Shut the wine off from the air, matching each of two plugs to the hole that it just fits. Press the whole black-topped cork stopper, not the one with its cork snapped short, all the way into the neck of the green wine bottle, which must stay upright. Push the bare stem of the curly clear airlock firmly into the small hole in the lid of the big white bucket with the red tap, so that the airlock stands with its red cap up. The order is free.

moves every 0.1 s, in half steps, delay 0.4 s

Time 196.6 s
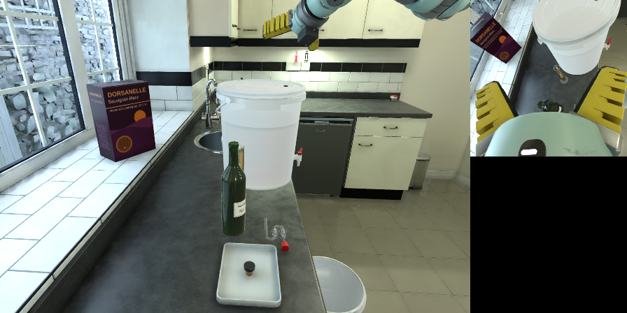C523 R536498437469551580595521523087e593478391

hold
R497502495500496500500
R496506486501490498500
R490514471501478496500
R482522456501466493500
R476530441502456491500
R474536431503448490500
R472538425505442488500
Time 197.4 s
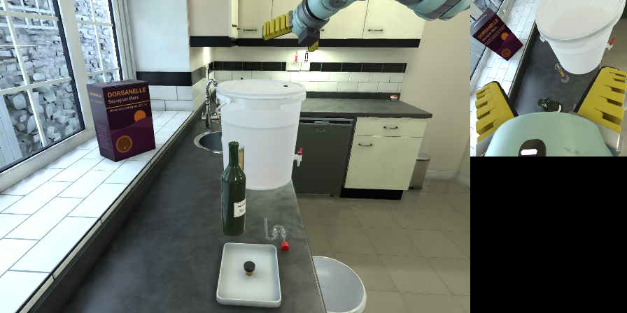C523 R536498436467551579594521526087e594478391

R471538422505440488500
R471540422503440490500e517504501
R470538423503440490500e509504502
R470538423503438490500e500502497
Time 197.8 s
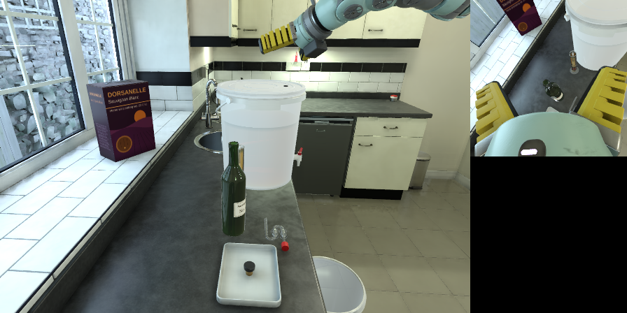C523 R530505422445553564580513558087e599478390

R471538422502438488500e491500495
R473536429502444488500
R477530437502450491500
R484524450502462494500
